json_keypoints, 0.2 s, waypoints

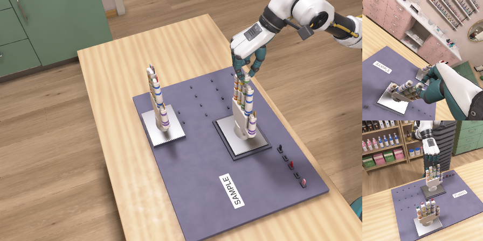R 565 -461 1124, 3 -3 -100, 98 -21 3, 4, tips 15 33 124, 16 59 125, 6 45 63, -10 43 56, -22 41 51. Base. Camera 1007 100 1783, -26 -60 -76, -87 49 -9
{"arm": {"points": [561.0, -457.5, 1243.6, 553.0, -458.1, 1123.3, 576.0, -463.0, 1124.1], "thumb": [15.3, 33.3, 123.7], "index": [15.7, 58.5, 125.4], "middle": [6.4, 45.2, 62.5], "ring": [-10.2, 42.5, 55.7], "little": [-21.8, 41.4, 50.9]}, "base": [0.0, 0.0, 0.000]}

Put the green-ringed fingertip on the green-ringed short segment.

{"arm": {"points": [562.2, -458.7, 1240.6, 555.3, -458.2, 1120.3, 574.8, -462.4, 1120.9], "thumb": [17.8, 52.1, 116.8], "index": [18.9, 39.6, 117.5], "middle": [6.3, 45.2, 63.2], "ring": [-10.3, 42.8, 55.3], "little": [-21.2, 40.7, 51.1]}, "base": [0.2, -0.2, 0.000]}
